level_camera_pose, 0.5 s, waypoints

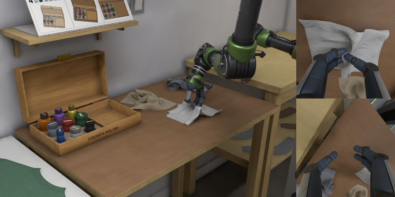R 451 594 1672, 1 100 0, 0 0 -100, 40, tips 0 -29 146, 12 28 146, -12 28 147. L 206 672 1513, 0 100 0, -77 0 -64, 0, tips 0 4 141, 12 -7 144, -12 -6 144. Base. Camera 1527, 0 39 92, 100 -1 0
R613649668501600500500500400040t500500500i500500500m500500500 L552668628500600500423500436000t500500500i500500500m500500500 B500500500

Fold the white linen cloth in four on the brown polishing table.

R613649668501600500500500400039 L550657628500600500424499435000t500481489i500517492m500515492
